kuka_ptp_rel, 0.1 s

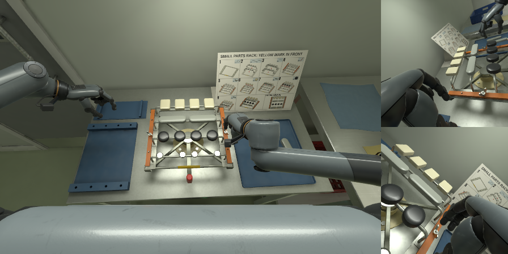R joints 26 74 -74 135 4 -59 83, 421 -157 175, 0 0 -100, 99 16 0, 52, tips 17 12 124, 27 81 125, 6 81 125, -13 40 66. L joints 17 85 -32 104 123 -48 -45, 493 322 231, -12 -23 -97, -64 76 -11, 24, tips 17 -18 124, 26 -74 125, 6 -44 75, -13 -40 66. Torso joints 869. Base. Head 0 60. Camera 116 0 753, 50 0 -87, 0 -100 0

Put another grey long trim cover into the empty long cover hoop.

R: PTP_REL {A1 -2.37, A2 0.61, A3 0.66, A4 -0.94, A5 -1.49, A6 -2.26, A7 5.97}
R: GRIP(52.2)
L: PTP_REL {A1 -0.02, A2 0.21, A3 0.13, A4 0.15, A5 0.15, A6 -0.04, A7 0.07}
SET_torso({t1 -1.6})
